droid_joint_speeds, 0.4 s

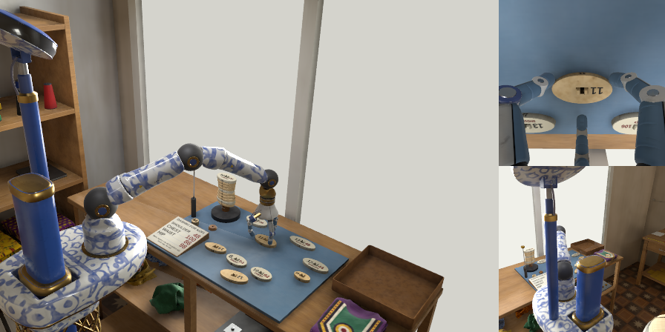R joints 30 60 -1 59 1 61 -91, 588 -311 903, 0 -1 -100, 50 87 0, 83, tips 0 -50 147, 43 25 147, -43 25 147. Torso joints 579. Base. Camera -706 -1250 1960, 70 57 -43, 64 -77 4

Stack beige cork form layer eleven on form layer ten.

[0.00, 0.09, 0.00, -0.02, 0.00, -0.08, 0.02, 0.46, 0.000, 0.001, 0.000, -0.002, -0.001, 0.000, 0.004, -0.002, 0.000, 0.000, 0.000, 0.000, 0.000]
